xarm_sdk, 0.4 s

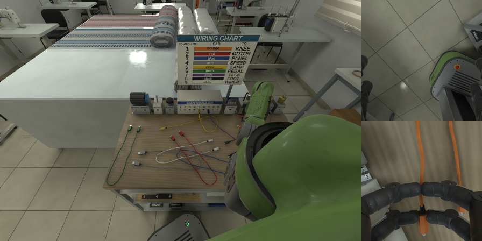R 403 -694 33, 9 -10 -99, -68 72 -14, 0, tips 18 -7 130, 18 6 130, -18 12 129, -18 -11 129. L 299 498 27, 0 0 -100, 38 -93 0, 126, tips 18 74 147, 18 -74 147, -18 -74 147, -18 74 147. Base. Head -30 50. Camera 99 -40 708, 56 -32 -76, -50 -87 0
right.set_servo_cartesian([403.4, -694.1, 32.6, -172.0, 0.0, -137.0])
right.set_gripper_position(0)
right.move_thumb(18.2, -6.8, 130.3)
right.move_index(18.4, 5.9, 129.7)
right.move_middle(-18.4, 11.7, 129.0)
right.move_ring(-18.4, -10.7, 129.3)
left.set_servo_cartesian([299.0, 498.3, 26.6, -179.7, 0.1, 22.2])
left.set_gripper_position(850)
left.move_thumb(18.4, 74.0, 146.6)
left.move_index(18.4, -74.1, 146.5)
left.move_middle(-18.4, -74.1, 146.5)
left.move_ring(-18.4, 74.1, 146.5)
base.move(0.0, 0.0, 0.0)
head.move(-30.0, 49.7)

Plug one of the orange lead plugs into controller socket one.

right.set_servo_cartesian([418.2, -639.1, 57.8, -173.8, 0.1, -152.4])
right.set_gripper_position(1)
right.move_thumb(18.3, 9.3, 117.0)
right.move_index(18.4, -17.8, 111.7)
right.move_middle(-18.4, -11.6, 112.6)
right.move_ring(-18.4, 12.2, 113.3)
left.set_servo_cartesian([299.3, 498.4, 26.3, -179.8, 0.1, 22.2])
base.move(0.0, 0.1, 0.0)
